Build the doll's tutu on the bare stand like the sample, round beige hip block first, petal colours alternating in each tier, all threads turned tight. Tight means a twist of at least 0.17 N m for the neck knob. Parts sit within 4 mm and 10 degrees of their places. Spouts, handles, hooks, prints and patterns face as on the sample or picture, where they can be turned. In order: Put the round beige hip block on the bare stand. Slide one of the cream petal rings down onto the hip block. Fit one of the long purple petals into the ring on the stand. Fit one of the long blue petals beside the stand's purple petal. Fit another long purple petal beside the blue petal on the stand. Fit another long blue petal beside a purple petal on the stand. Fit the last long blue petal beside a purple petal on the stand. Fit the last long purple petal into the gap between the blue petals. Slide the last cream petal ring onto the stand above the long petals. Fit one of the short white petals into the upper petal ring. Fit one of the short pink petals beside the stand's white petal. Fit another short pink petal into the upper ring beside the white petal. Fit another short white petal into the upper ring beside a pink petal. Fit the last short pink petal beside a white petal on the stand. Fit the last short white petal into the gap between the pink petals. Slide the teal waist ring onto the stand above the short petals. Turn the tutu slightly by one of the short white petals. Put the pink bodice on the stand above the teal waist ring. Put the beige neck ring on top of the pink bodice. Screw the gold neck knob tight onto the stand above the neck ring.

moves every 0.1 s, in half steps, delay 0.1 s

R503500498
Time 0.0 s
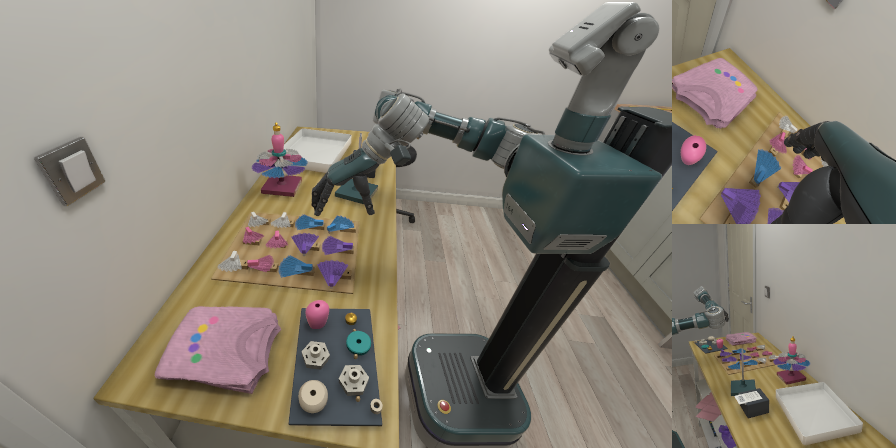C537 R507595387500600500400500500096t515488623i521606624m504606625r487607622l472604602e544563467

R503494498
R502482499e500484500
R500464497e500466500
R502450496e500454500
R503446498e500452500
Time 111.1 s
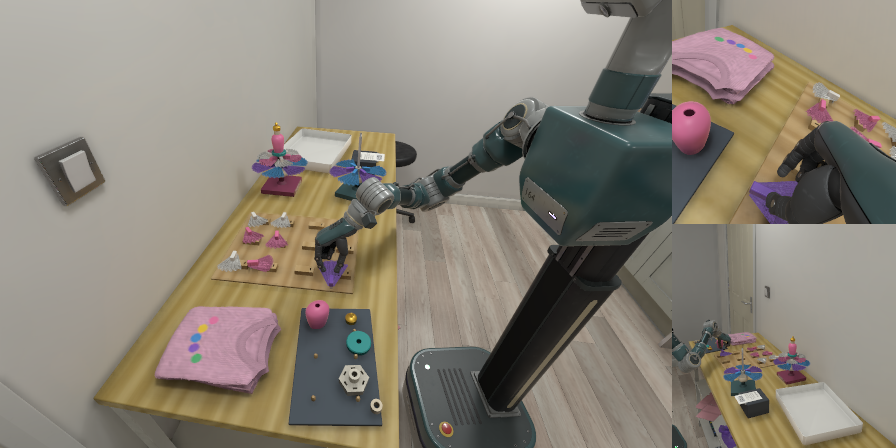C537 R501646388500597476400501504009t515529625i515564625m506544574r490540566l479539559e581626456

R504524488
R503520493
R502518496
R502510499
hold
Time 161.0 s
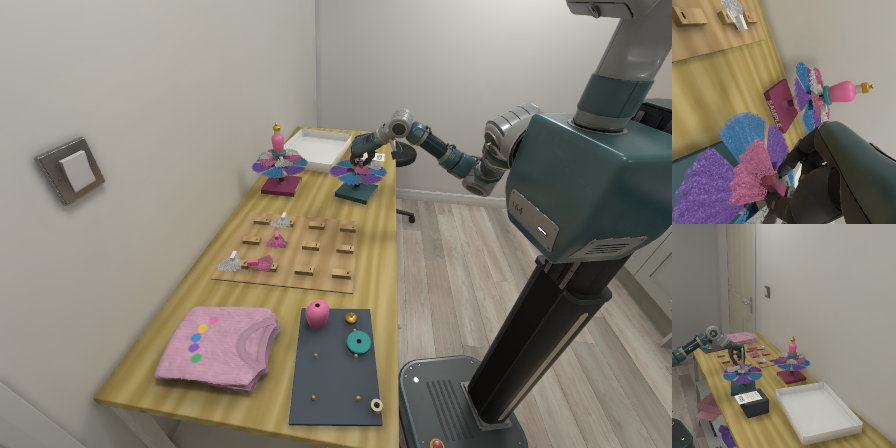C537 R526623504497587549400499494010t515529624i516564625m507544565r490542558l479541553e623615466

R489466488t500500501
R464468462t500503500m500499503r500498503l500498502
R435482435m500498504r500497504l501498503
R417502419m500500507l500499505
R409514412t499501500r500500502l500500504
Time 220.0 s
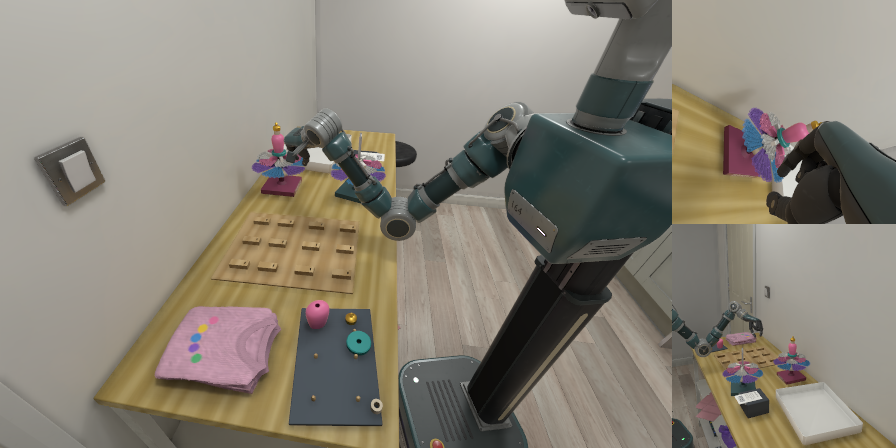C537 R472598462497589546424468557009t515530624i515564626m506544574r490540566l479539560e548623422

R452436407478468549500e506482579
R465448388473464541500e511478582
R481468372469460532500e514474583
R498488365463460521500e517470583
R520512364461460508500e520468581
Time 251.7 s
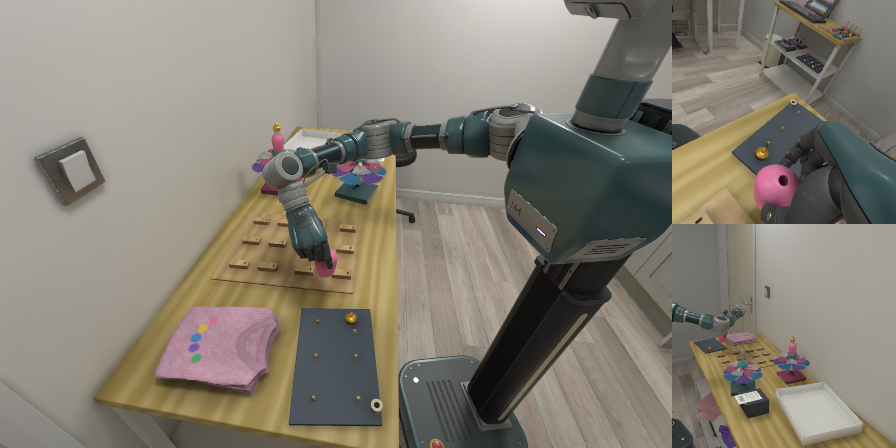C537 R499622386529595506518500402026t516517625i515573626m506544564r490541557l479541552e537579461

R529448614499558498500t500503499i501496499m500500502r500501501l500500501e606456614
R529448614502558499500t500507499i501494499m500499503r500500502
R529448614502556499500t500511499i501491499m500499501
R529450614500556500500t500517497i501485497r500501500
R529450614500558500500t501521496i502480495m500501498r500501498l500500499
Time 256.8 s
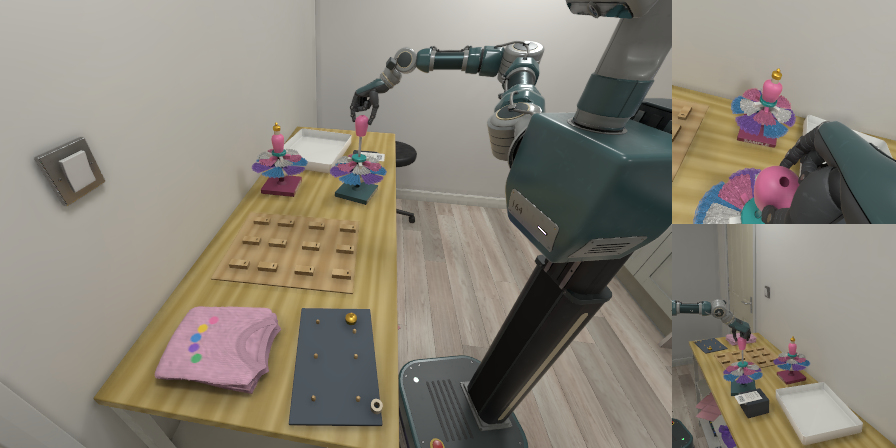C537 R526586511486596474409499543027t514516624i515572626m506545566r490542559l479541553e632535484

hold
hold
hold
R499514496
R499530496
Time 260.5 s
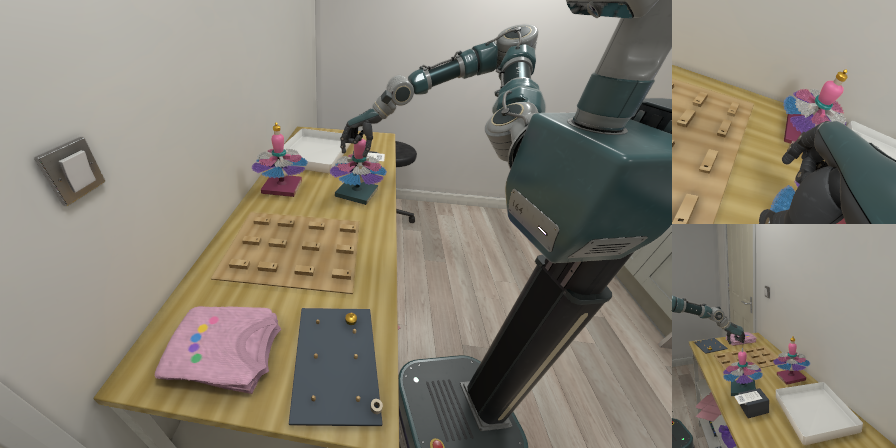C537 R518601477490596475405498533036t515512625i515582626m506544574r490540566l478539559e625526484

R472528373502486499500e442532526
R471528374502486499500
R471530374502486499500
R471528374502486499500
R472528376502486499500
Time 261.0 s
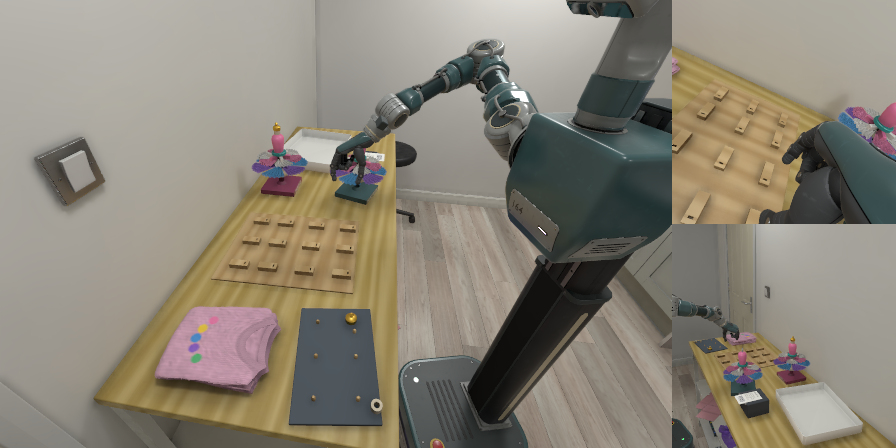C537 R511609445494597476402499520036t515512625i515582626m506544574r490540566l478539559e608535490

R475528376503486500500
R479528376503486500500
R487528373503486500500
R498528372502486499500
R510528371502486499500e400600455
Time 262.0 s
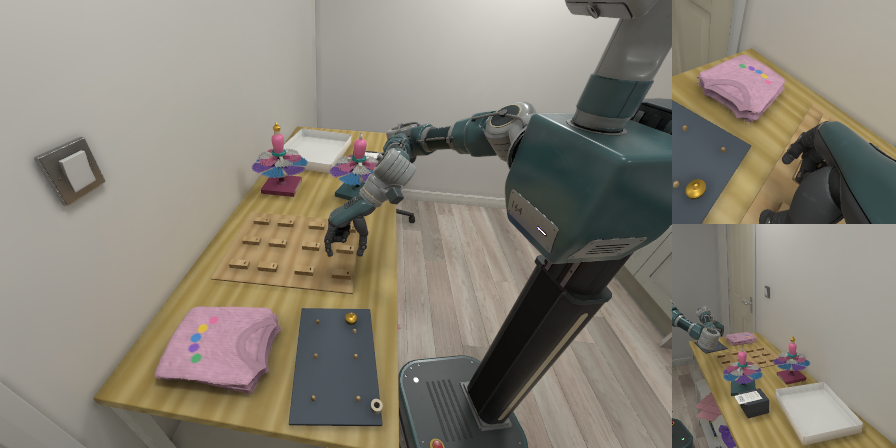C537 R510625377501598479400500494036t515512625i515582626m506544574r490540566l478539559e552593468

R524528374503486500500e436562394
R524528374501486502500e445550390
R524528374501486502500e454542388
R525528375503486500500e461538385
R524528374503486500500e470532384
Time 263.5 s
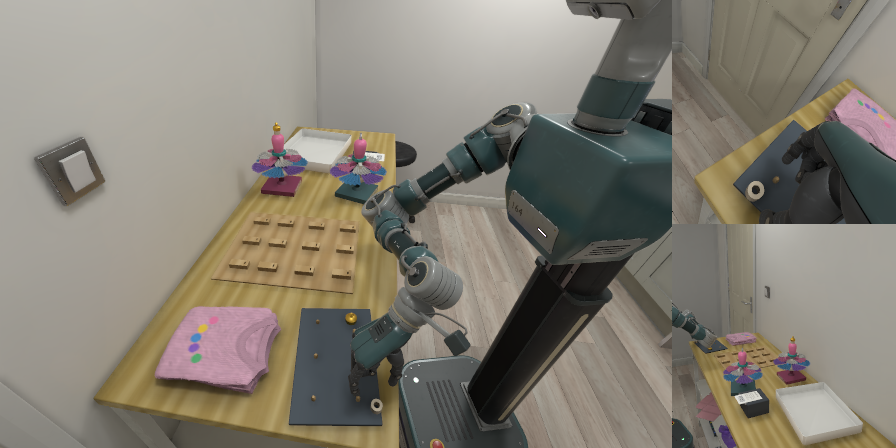C537 R522643314505598483403500474036t515512625i515582626m506544574r490540566l478539559e536613410

hold
hold
R503500500
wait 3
R506512491t500504500i500495500
R507526485500498500500i500491500
R509534481t500504500i500495500
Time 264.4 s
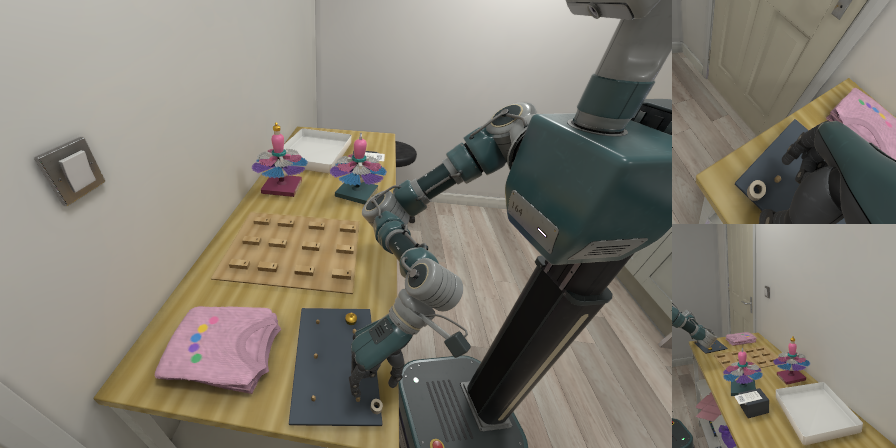C537 R522645313505598483404500473031t515514625i515578626m506544574r490540566l478539559e537614410

R507532483t500504500i500495500
R506528488t500504500
R504524495t500504500
R502522499t500503499i501495499
R502518499t500502500i500499500
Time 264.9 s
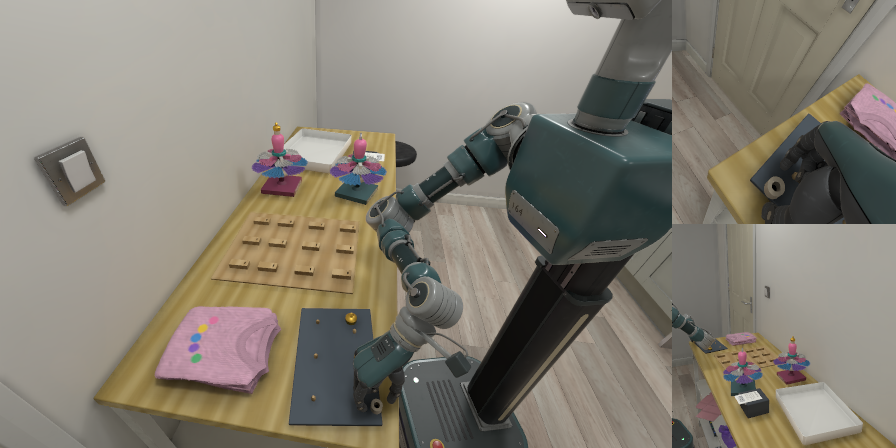C537 R523652311505598483404500473023t515519625i515573626m506544574r490540566l478539559e540617408

R502510499
hold
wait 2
Rt500506500i500493500
Rt500512500i501488500
Rt500505499i501494499
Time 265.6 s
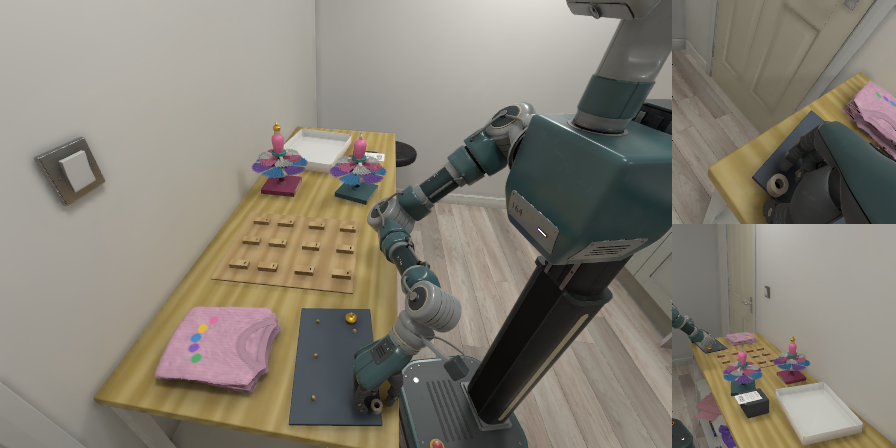C537 R523654311505598483404500473015t515525625i515567626m506544574r490540566l478539559e540617409

Rt501519495i502481494m500500498r500500498l501500499
Rt500503499i500495499m499500500r499500500l501500500
Rt501517495i502481494m500500498r500500498l500500499
Rt503532487i506469486m500500497r500500497l500500498
Rt505540480i508461478
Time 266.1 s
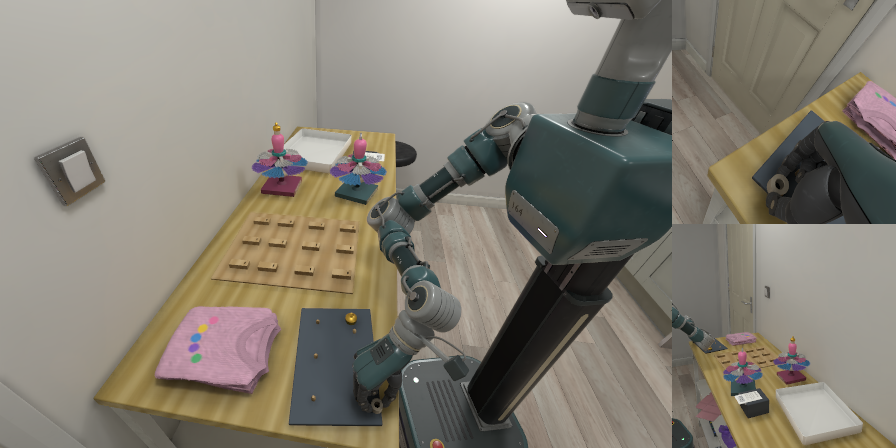C537 R523654311505598483404500473007t515530624i515561625m506544572r490540564l479539558e540617409

R502490499t505538482i508464480m500500497r500500497l501501497e493492500
R502474499t504535484i507466482m500500497r500500497e487486499
R498454514t503532486i506468484m500500497l501501498
R496436539501500502500t503529489i506472487m500500497r500500497l500500498
R489430571t502525491i504475490m500500497l500500498
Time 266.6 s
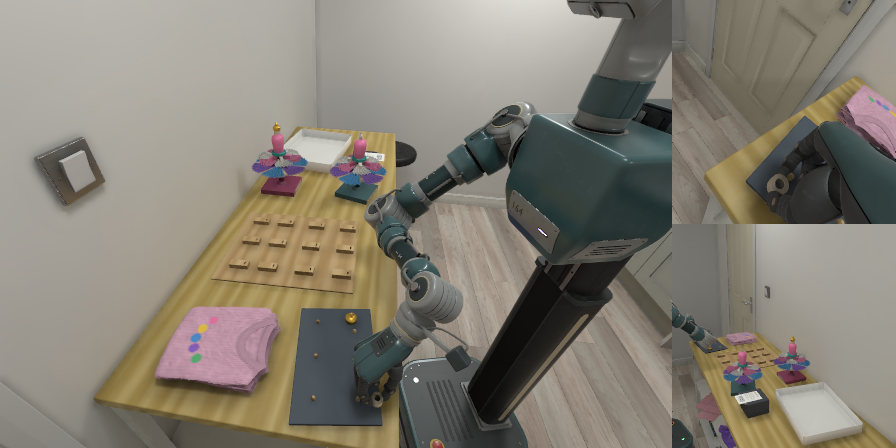C537 R523647313505598483404500473006t515531624i516561625m506544568r490540560l479540555e538615409

R483438595t502522492i504478491m500500497r500501497l500500498e487472590
R479448610t502519494i503480493m500500497l500501498e492466608
R478450615t502516495i500483493m500500497e503462615
R480452614t503515495i502484494m500501498r499501499e513458616
R480452611t502515496i502485495r499501499l500501499e520452616
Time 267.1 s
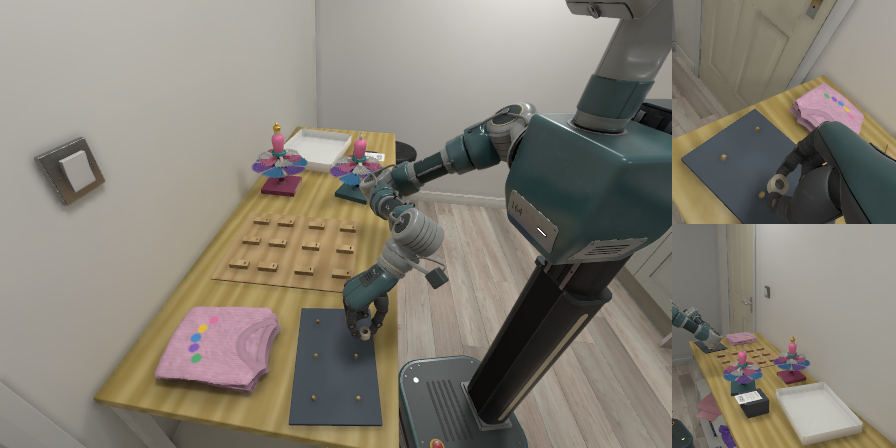C537 R517632339504598483404500473007t515530624i515561625m507544564r490541557l479541552e536608431

R480452611500498500500t502517495i503483494
R481452613t502522492i504479491r500501499
R480452614t502523492i504478491
R480452611
R480452611t503525491i504476490
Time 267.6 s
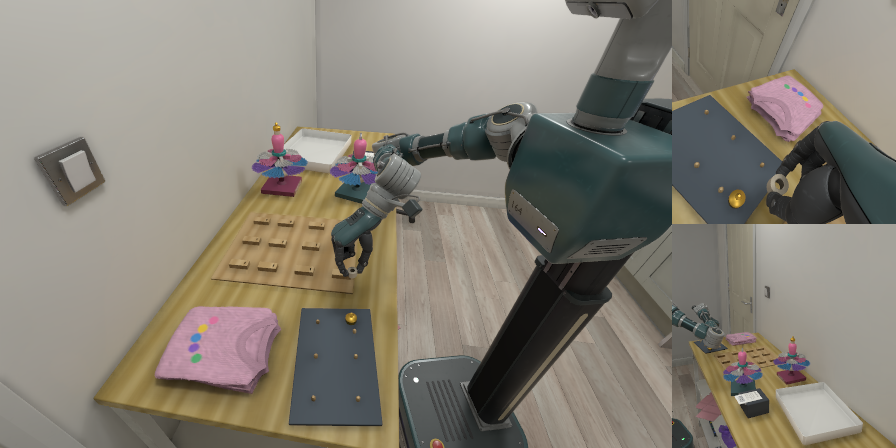C537 R511618372505598483404500473008t515530624i516560625m507545563r490543556l478542551e548590466

R479452613t503526491
R479452613
R479450613t502524491
R480452611t502523492i504477491
R484454614t502521493i504479492
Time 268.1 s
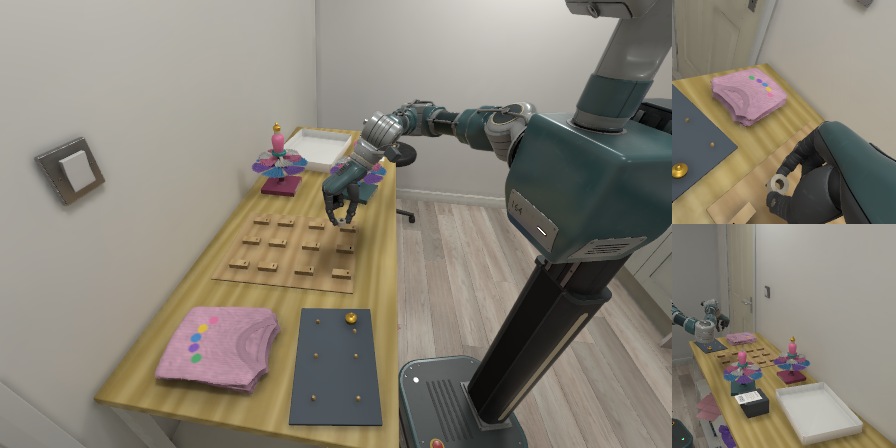C537 R506607399505598483404500473007t515530624i515561625m507545563r490543556l478542551e565574484

R491462616t502520493
R502468618t502519494i504480493
R512474618t502518494i502481493
R520480620i501482493e604420505
R524484622t502517495e595436497
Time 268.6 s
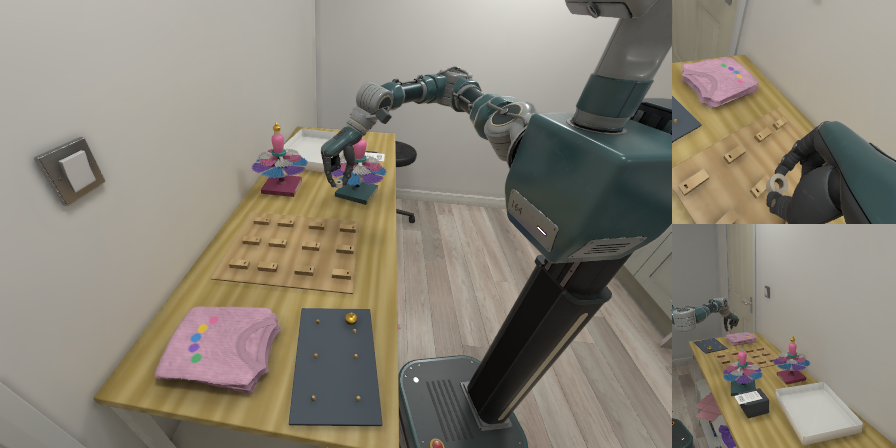C537 R505598430505598483404500473008t515530624i517561626m507545563r490543556l478542551e591553493

R524486622t502516495i502483494
R526486621
R526486621
R526486621t502517495
R526486621
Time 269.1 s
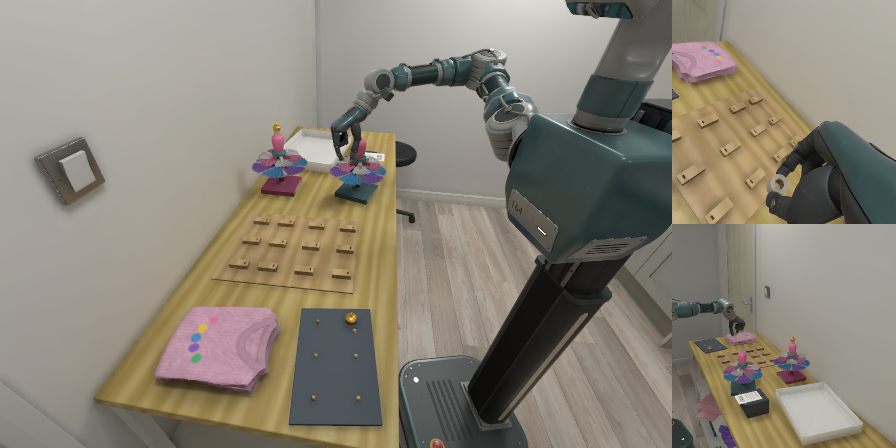C537 R512595465505598482404500473008t516530624i515561626m507545563r490543556l478542551e613540490

R526486621502500499500
R526486621
R526486621
R526486621
R525486617
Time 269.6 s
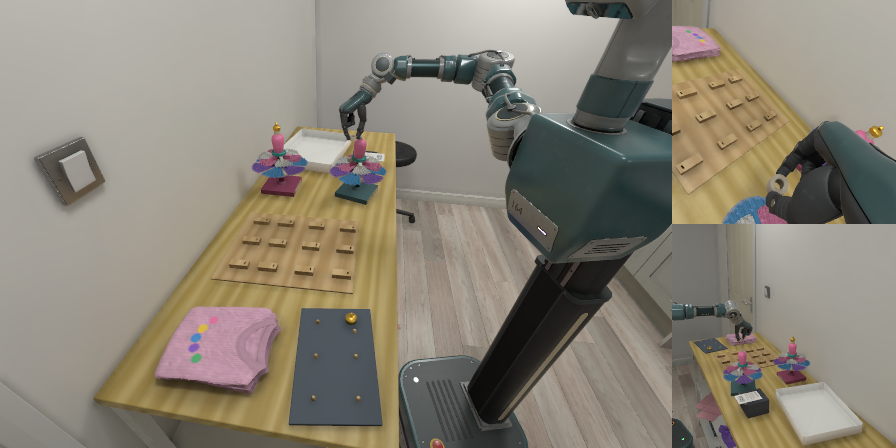C537 R518591494506598482404501473008t516530624i515561626m507545563r490543556l478542551e617541490

R525490612
R523496592
R520506557
R513508525t500518495i503482494
R506504505
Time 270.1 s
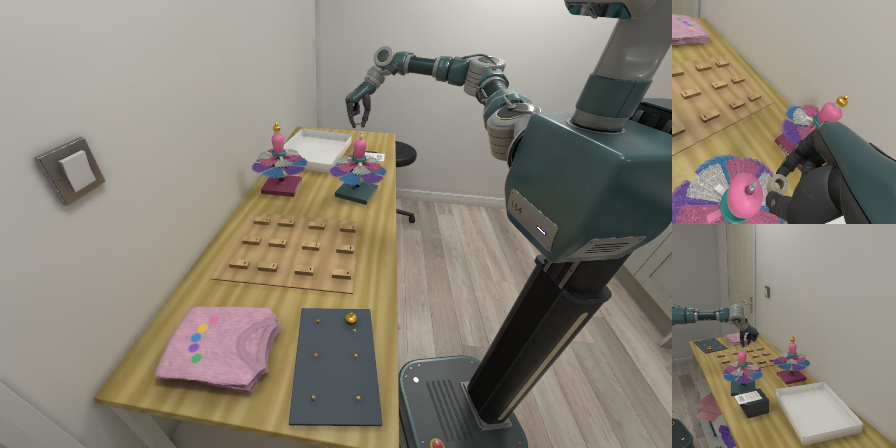C537 R524591517506598482404501473008t516530624i515561626m507545563r490543556l478542551e612545491

hold
Rt501516495i503483494
Rt502514496i503485495
Rt501512497i502487496
Rt502511497i502488496
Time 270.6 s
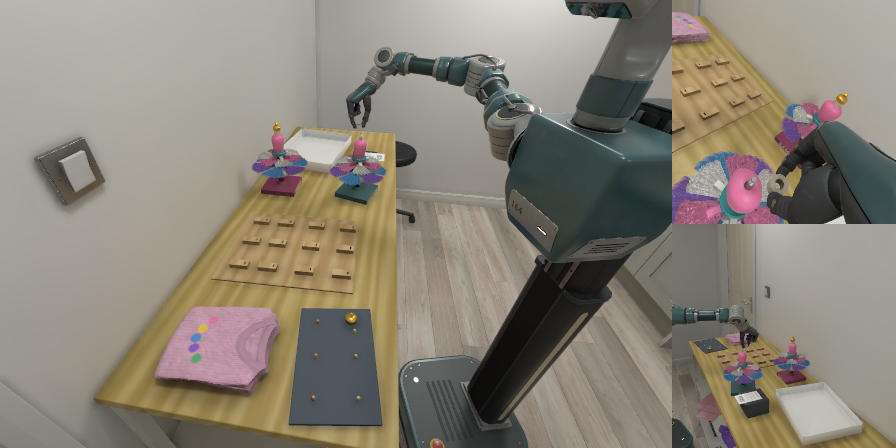C537 R524591518506598482404501473008t515530624i516561626m507545563r490543556l478542551e612545491

R499498496t501510497
Ri501489496
hold
Rt502515496i502487496
Rt502520494i503482493
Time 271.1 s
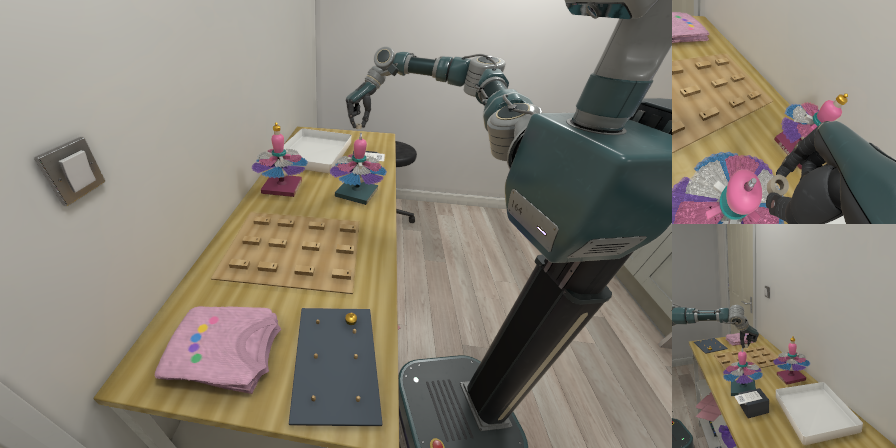C537 R524591518506598482404501473008t515529624i515561625m507545563r490543556l478542551e612545491

R504498495t502523492i504478491
R507498485t502522493
R511498473497500500500t502521493i504479492
R511502468
R511506470499502498500
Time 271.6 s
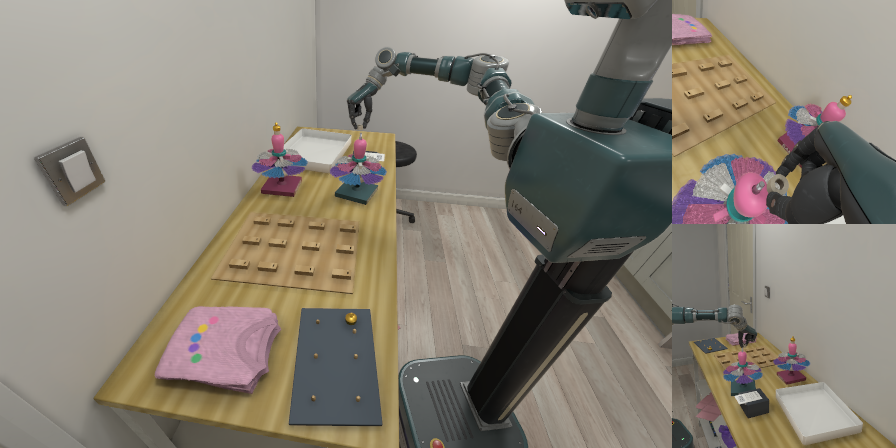C537 R525591514506598481404501473008t515530624i517561626m507545563r490543556l478542551e614544491

R506506481499502498500t502519494i502481493
R504502492
Rt503518494i501482493
hold
R500500497t503517495i501483494
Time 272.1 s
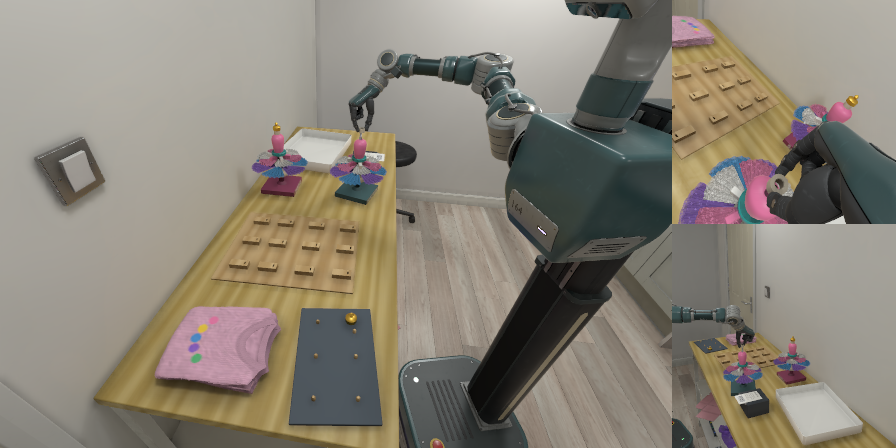C537 R526592512507598481404502474008t515530624i516561626m507545563r490543556l478542551e617543490

R500504497
R500506497
R500508497
R500510497
R500510497t501516495
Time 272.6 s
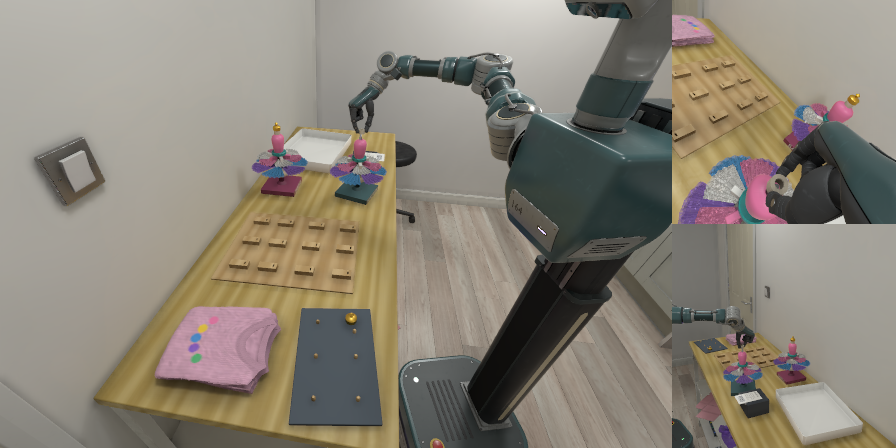C537 R526594512507598481404502474008t516530624i515561626m507545563r490543556l478542551e617543490

R500508497i503484494
R500504497
hold
Rt501518495i503483494
Rt501519494i503481493
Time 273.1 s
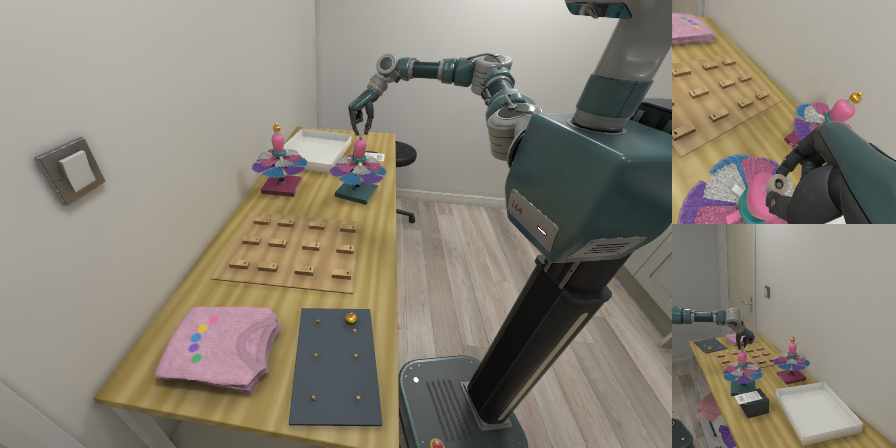C537 R526595511507598481404502474008t516530624i516561625m507545563r490543556l478542551e617543490

R502500499
R502508499
R500514497
R500516497
R502514496
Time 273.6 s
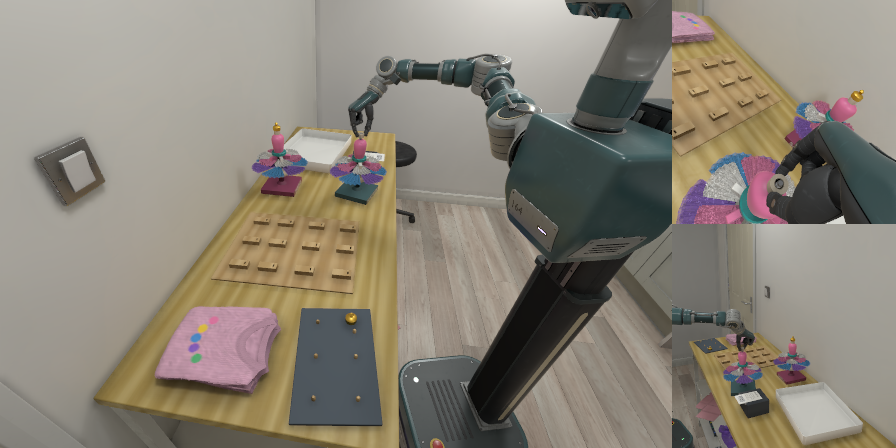C537 R526598512507598481404502474008t515530624i517561626m507545563r490543556l478542551e617544491

R502508496
hold
Rt504518494i502482493
hold
Rt503513496i502486495
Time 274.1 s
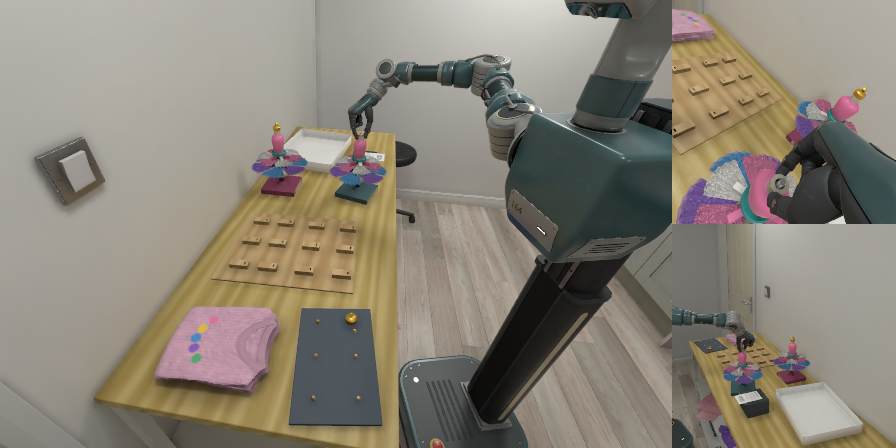C537 R526599511507598481404502474008t515530624i516561625m507545563r490543556l478542551e617544491

Rt500504499i501495499
Rt499499500i501500500
Rt499499500i500501500
Rt499498500i500502500
Rt500498500i500502500
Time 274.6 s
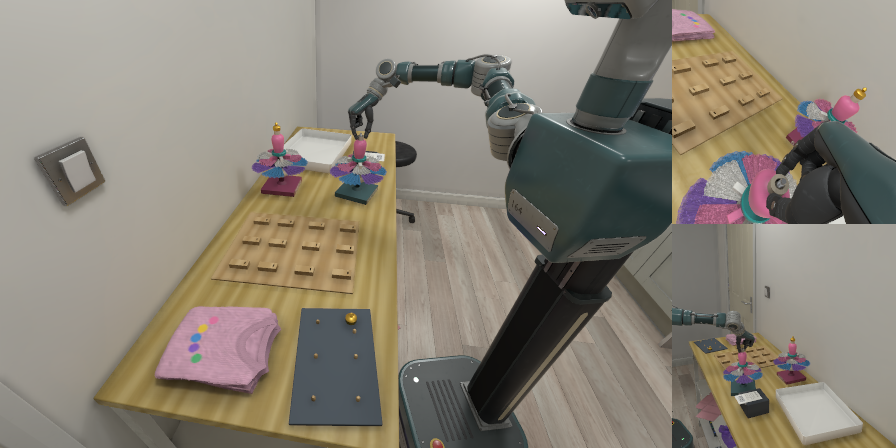C537 R526599511507598481404502474011t514528624i516563626m507545563r490543556l478542551e617544491

Rt500495500i500506500m500500502r500499501l500499501
Rt501496500m500499505r500497503l500500503
Rt501498500i499504499m500498507r500498506l500499504
Rm500499508l501497504
R502496499t500501500i499500500r500500503l501498505
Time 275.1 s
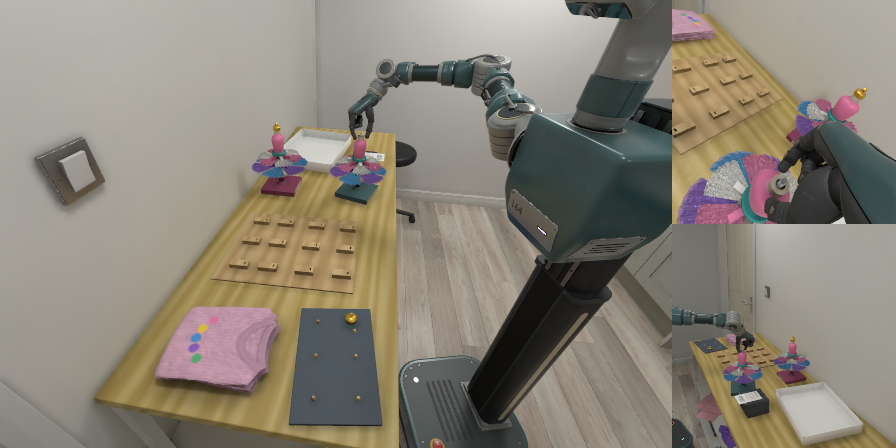C537 R526599511507598481404502474017t515524624i516569625m507543570r490540561l478540555e617544491

R502482499m500500503r500500502
R500466497m500500502r500500502
R502456496r500500502l500500502
R502458496r500500502
R500472497r500500502
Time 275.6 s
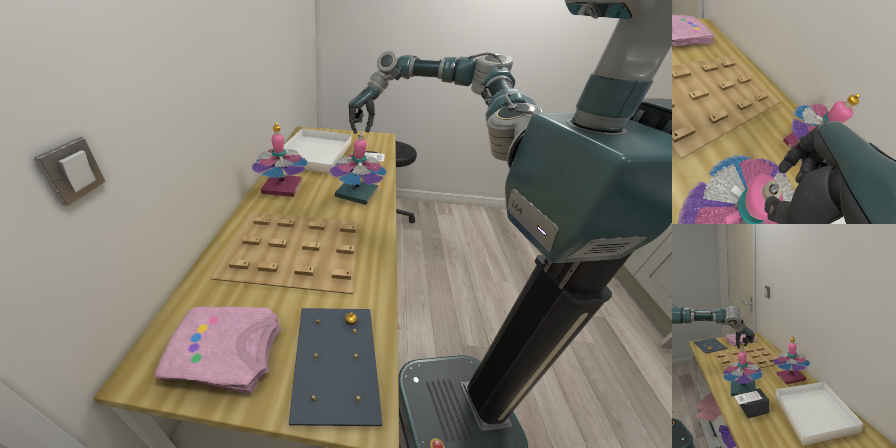C537 R527592511507598481404502474016t515525624i515569626m507543574r490540564l479539559e617543490

Rr500500502
R500498497
hold
R503498498t500503500i500496500
R513494498t500504499i500494499
R532494500501500504500t501517496i502482495m500500498r500501498l501500498
